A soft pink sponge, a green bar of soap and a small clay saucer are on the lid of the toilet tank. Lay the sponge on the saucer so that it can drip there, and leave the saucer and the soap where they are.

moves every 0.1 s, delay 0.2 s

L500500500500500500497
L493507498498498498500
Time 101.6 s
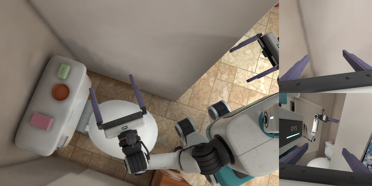C579 R598714319410507456456497590128e686773319 L474680294468507595595497532128e494750220

L481517495496495496494
L470526492494493494500
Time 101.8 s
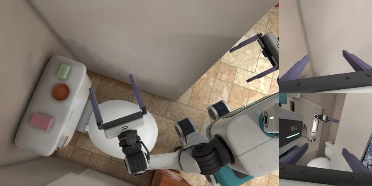C579 R598714319410507456456497590128e686773319 L472682294467508594594497533125e494750220

L463532489492491493500
L460535488491489492500
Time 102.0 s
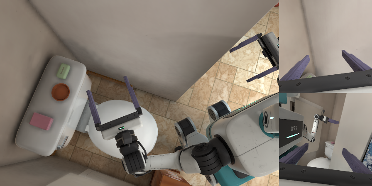C579 R598714319410507456456497590128e686773319 L466687292463514592592494538122e495752219

L459536488491489492495
L459536487490489492500
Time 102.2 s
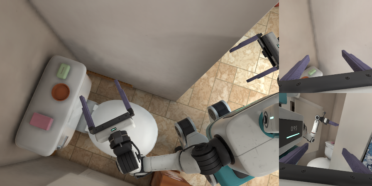C579 R598714319410507456456497590128e687773319 L459693290458520589589492544122e496753218

L459535486490488491500
L459535486491488491500
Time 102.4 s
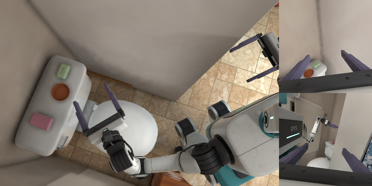C579 R598714319410507456456497590128e687773319 L448703286452531582584489554117e497753215

L459535487491489492495
L460534487491489492500
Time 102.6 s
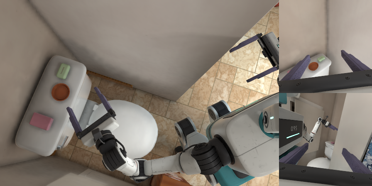C579 R598714319410507456456497590128e687773319 L441709284448538576579488560117e497753213

L460535486491489492497
L460535486491489492500
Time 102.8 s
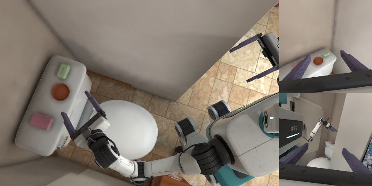C579 R598714319410507457456497590128e687773319 L432717281445547569573487567112e497752212

L460534486490488492500e492487499
L461534486490488492500
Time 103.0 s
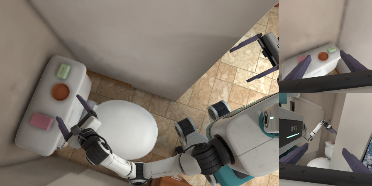C579 R598714319410507457456497590128e687773319 L423725278443555561567487573109e496750210

L461534487491489492495
L461534487492489493500
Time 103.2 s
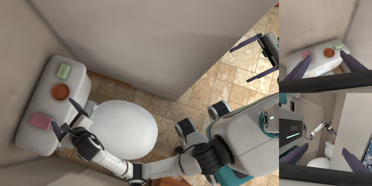C579 R598714319410507457456497590128e687773319 L414733274442563551559489580109e494747210

L462534488492489493500
L463533488491489493500
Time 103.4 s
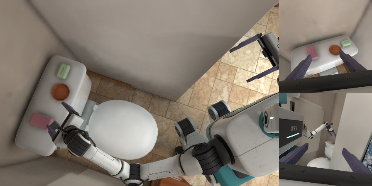C579 R598714319410507457456497590128e687772319 L405741271443570542552491585104e492742209

L465531489492490493500e487478519
L471526490494491495500
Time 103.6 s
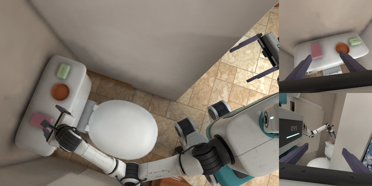C579 R598714319410507457456497590128e687773319 L397749268444577532544494590104e489737210

L477521493495493496500
L485512496497495498500
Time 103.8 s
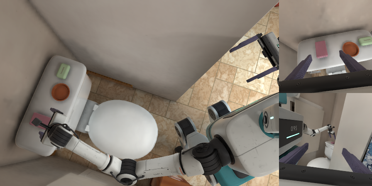C579 R598714319410507457456498590128e687773319 L390756265447581524537497593104e486732214

L493504500499498500500
hold
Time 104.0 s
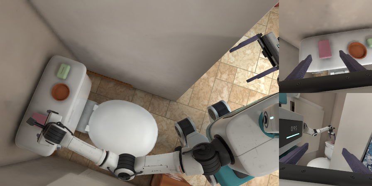C579 R598714319410507457456497590128e686773319 L386760264449584518532499595104e484729219

hold
hold
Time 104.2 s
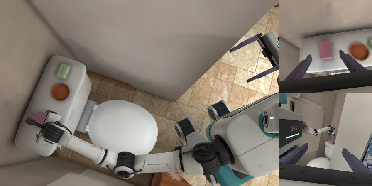C579 R598714319410507456456497590128e686773319 L385761264448584517531500595104e483729221

hold
L493510503500500501500
L486522505501500502500
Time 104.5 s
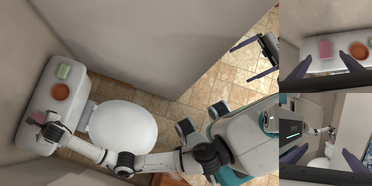C579 R598714319410507456456497590128e687773319 L385760264448584517531500595104e484729221

L483529507501500503500
L483530507501501504500
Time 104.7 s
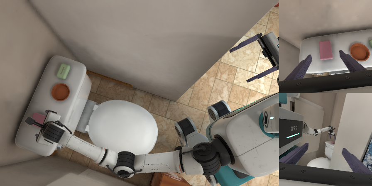C579 R598714319410507456456497590128e687773319 L383764265447583517532500595104e484729224

L484527506
L488523504500500501460
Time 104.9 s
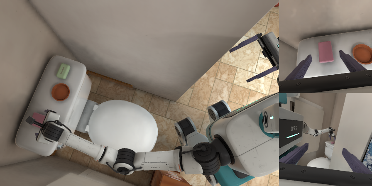C579 R598714319410507457456497590128e687773319 L380769266446582518532500595104e484730225

L491517503500500501460
L494513502500500501460
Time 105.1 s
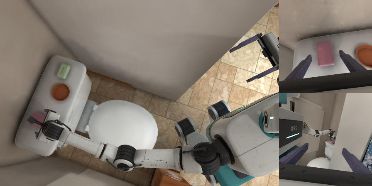C579 R598714319410507457456497590128e687773319 L375776267445581519532500595104e483730231

L497507501500499500460
L499501501500500500475
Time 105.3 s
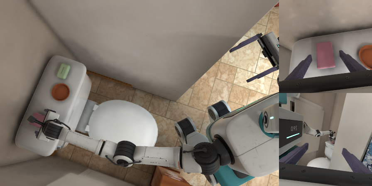C579 R598714319410507457456497590128e687773319 L374780268445581519532500595085e483729234

hold
hold
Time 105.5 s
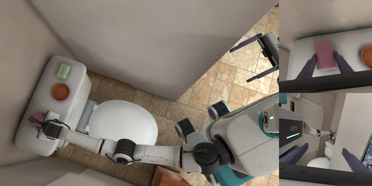C579 R598714319410507457456497590128e687773319 L373781268445581519532500595056e483728234

L500500500500499500497
hold
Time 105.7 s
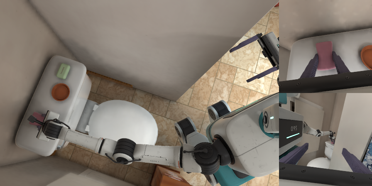C579 R598714319410507456456497590128e687773319 L373781268445581519533500595050e483728234

L500501500500500500500
hold
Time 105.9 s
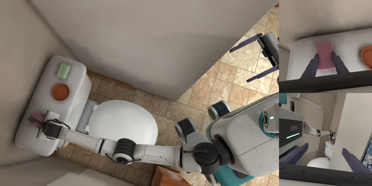C579 R598714319410507456456497590128e686773319 L373781268444581518532500595048e483728234

hold
L501488501
L502477504
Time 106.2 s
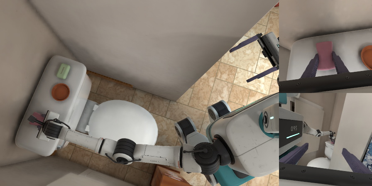C579 R598714319410507456456497590128e687773319 L373781268444581519532500595048e483728234

L508476514e499497494
L514481524
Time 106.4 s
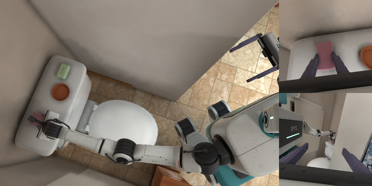C579 R598714319410507456456498590128e686773319 L374779268444581519532500595048e483728234

L516488526
L514495524
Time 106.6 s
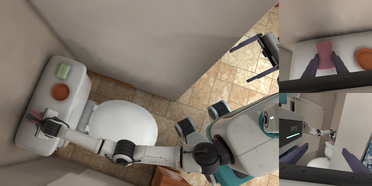C579 R598714319410507456456497590128e686773319 L376772272444581518532500595048e483728232

L508499514
hold
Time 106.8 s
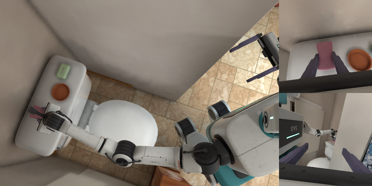C579 R598714319410507456456497590128e686773319 L379770277444581518532501595048e483729232

L500500500
hold
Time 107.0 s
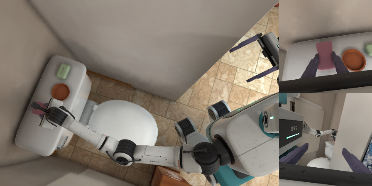C579 R598714319410507456456498590128e686773319 L381770280444581518532500595048e483729233

L501499503
L507498513501502500500
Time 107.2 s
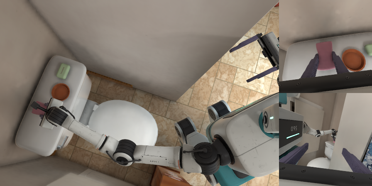C579 R598714319410507456456497590128e686773319 L381770280444581518532500595048e483729233

L514497525500503500500
L520497534500504500500
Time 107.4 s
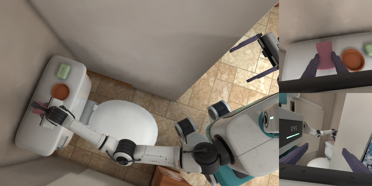C579 R598714319410507456456497590128e686773319 L381769282444581519532500595048e483729233

L522497539500504500500
L521500537500504500500e502502510
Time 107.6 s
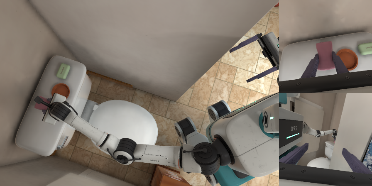C579 R598714319410507456456497590128e686773319 L385769288445581520535500594047e484730234

L519504532501504500500
L513511522
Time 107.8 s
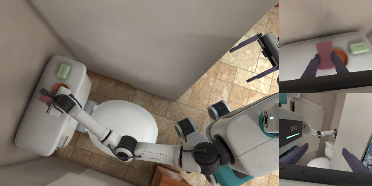C579 R598714319410507456456498590128e686773319 L391769299446581522538500592047e484732238

L508517513
L503517506
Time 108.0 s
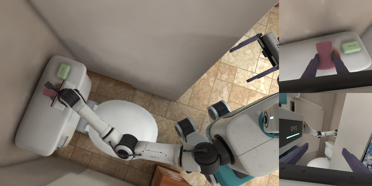C579 R598714319410507456456497590128e686773319 L394771304446581524540500592047e485733239

L501513502
L500508500
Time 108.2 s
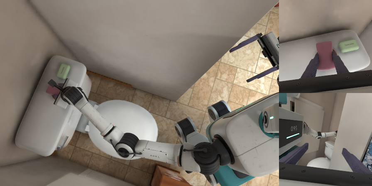C579 R598714319410507456456497590128e686773319 L395774306446581524540499592047e486734240

L500502500
hold
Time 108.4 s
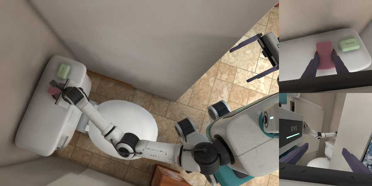C579 R598714319410507456456497590128e686773319 L395776306446581524540499592047e486735240

hold
L500500500500500500538
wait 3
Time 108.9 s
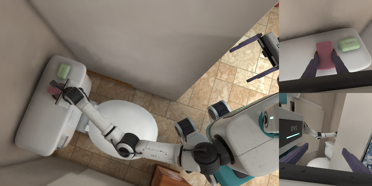C579 R598714319410507456456497590128e686773319 L395776306446581524540499592047e486735240

hold
hold
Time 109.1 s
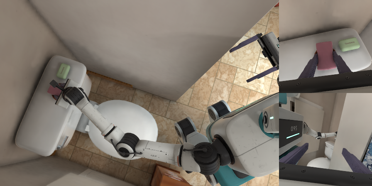C579 R598714319410507456456497590128e686773319 L395776306446581524540499592066e486735240

L500498500
L503489499
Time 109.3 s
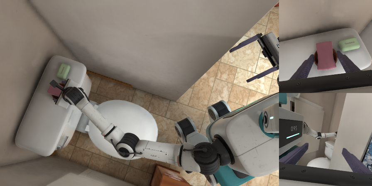C579 R598714319410507456456497590128e686773319 L395776306446581524540499592085e486735240

L506478497500500500514
L511468494
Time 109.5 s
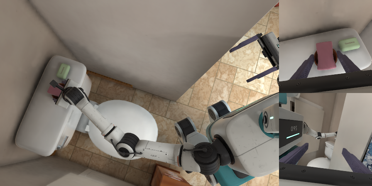C579 R598714319410507456456497590128e686773319 L395776306446581524540499592085e486735240

L516462492500500500540
L519463491500500499540
